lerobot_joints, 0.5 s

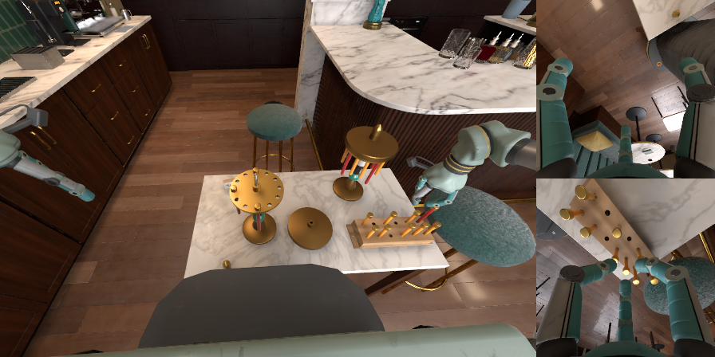R joints 95 74 -113 89 -112 84 -119, 436 -520 226, 0 0 -100, 32 -95 0, 29, tips 0 -23 147, 20 12 147, -20 11 147. L joints 137 78 -113 122 -118 131 -93, 334 399 461, 0 0 -100, 0 -100 0, 142, tips 0 82 147, 71 -41 147, -71 -41 147. Torso joints 468. Base. Camera 102 -5 759, 64 -4 -76, -6 -100 0
{"right_j1.pos": 94.8, "right_j2.pos": 73.6, "right_j3.pos": -113.4, "right_j4.pos": 89.0, "right_j5.pos": -112.4, "right_j6.pos": 84.3, "right_j7.pos": -118.5, "right_grip.pos": 21, "right_thumb_x.pos": 0.0, "right_thumb_y.pos": -22.7, "right_thumb_z.pos": 146.6, "right_index_x.pos": 19.7, "right_index_y.pos": 11.5, "right_index_z.pos": 146.5, "right_middle_x.pos": -19.5, "right_middle_y.pos": 10.9, "right_middle_z.pos": 146.6, "left_j1.pos": 136.6, "left_j2.pos": 77.7, "left_j3.pos": -113.1, "left_j4.pos": 122.1, "left_j5.pos": -117.5, "left_j6.pos": 130.8, "left_j7.pos": -92.7, "left_grip.pos": 100, "left_thumb_x.pos": 0.0, "left_thumb_y.pos": 82.0, "left_thumb_z.pos": 146.6, "left_index_x.pos": 71.1, "left_index_y.pos": -41.0, "left_index_z.pos": 146.5, "left_middle_x.pos": -71.1, "left_middle_y.pos": -41.0, "left_middle_z.pos": 146.5, "t1.pos": 467.6, "forward.pos": 0.0, "left.pos": 0.0, "turn_left.pos": 0.0}

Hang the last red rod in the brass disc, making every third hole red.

{"right_j1.pos": 90.5, "right_j2.pos": 71.1, "right_j3.pos": -116.0, "right_j4.pos": 66.1, "right_j5.pos": -101.3, "right_j6.pos": 78.6, "right_j7.pos": -138.5, "right_grip.pos": 21, "right_thumb_x.pos": 0.0, "right_thumb_y.pos": -21.9, "right_thumb_z.pos": 146.6, "right_index_x.pos": 19.8, "right_index_y.pos": 11.7, "right_index_z.pos": 146.5, "right_middle_x.pos": -19.7, "right_middle_y.pos": 10.9, "right_middle_z.pos": 146.5, "left_j1.pos": 136.6, "left_j2.pos": 77.7, "left_j3.pos": -113.1, "left_j4.pos": 122.1, "left_j5.pos": -117.6, "left_j6.pos": 130.9, "left_j7.pos": -92.7, "left_grip.pos": 100, "left_thumb_x.pos": 0.0, "left_thumb_y.pos": 82.0, "left_thumb_z.pos": 146.6, "left_index_x.pos": 71.1, "left_index_y.pos": -41.0, "left_index_z.pos": 146.5, "left_middle_x.pos": -71.1, "left_middle_y.pos": -41.0, "left_middle_z.pos": 146.5, "t1.pos": 467.4, "forward.pos": 0.0, "left.pos": 0.1, "turn_left.pos": 0.0}
